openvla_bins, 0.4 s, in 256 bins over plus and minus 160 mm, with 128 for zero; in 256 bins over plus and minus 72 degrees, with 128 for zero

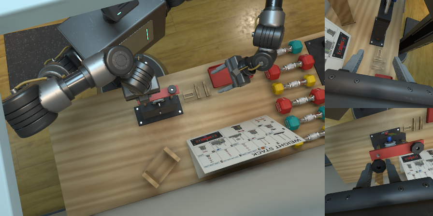R -67 -43 918, -1 19 98, 96 -27 6, 33. L 223 -107 1064, -62 32 72, -29 -94 17, 72. Base. Camera 1311, 0 -18 -98

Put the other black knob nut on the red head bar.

127 129 139 128 128 128 0 128 128 128 128 128 128 166 128 128 128
